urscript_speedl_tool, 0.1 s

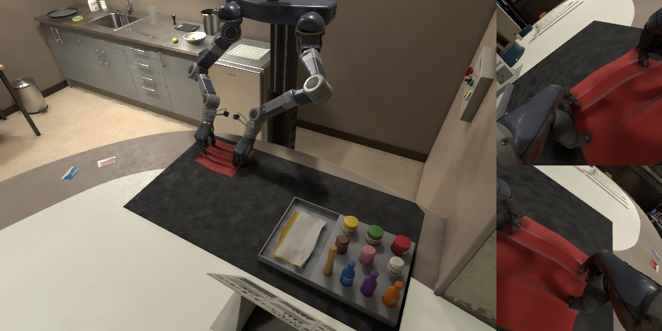R -236 974 1210, 11 99 -7, -52 0 -85, 32, tips 15 13 124, 15 77 125, 6 43 74, -10 40 66, -22 39 59. L -82 974 1114, -10 99 7, 55 0 83, 38, tips 15 -10 124, 15 -83 125, 6 -43 74, -10 -40 66, -22 -39 60. Base. Camera 989, -3 67 74, 100 4 0

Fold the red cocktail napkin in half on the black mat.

speedl(in_tool([0.000, 0.000, 0.000, 0.00, 0.00, 0.00]), a=5) # right
rq_move(167) # right
set_thumb([0.000, 0.000, 0.000]) # right
set_index([0.000, 0.000, 0.000]) # right
set_middle([0.000, 0.000, 0.000]) # right
set_ring([0.000, 0.000, 0.000]) # right
set_little([0.000, 0.000, 0.000]) # right
speedl(in_tool([0.000, 0.000, 0.000, 0.00, 0.00, 0.00]), a=5) # left
rq_move(207) # left
set_thumb([0.005, -0.014, 0.000]) # left
set_index([0.000, 0.000, 0.000]) # left
set_middle([0.000, 0.000, 0.000]) # left
set_ring([0.000, 0.000, 0.000]) # left
set_little([0.000, 0.000, 0.000]) # left
set_base([0.000, 0.000, 0.00])
